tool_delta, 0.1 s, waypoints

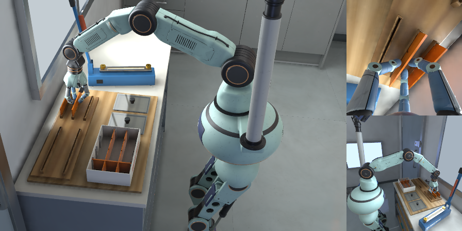R -348 1114 1426, -5 100 0, -100 -5 8, 18, tips 0 -16 146, 15 9 146, -15 9 146. Base. Camera 1184, 4 64 77, 100 -7 0

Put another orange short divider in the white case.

R500500500500500501485t500508501i493496501m507496501 B500500500
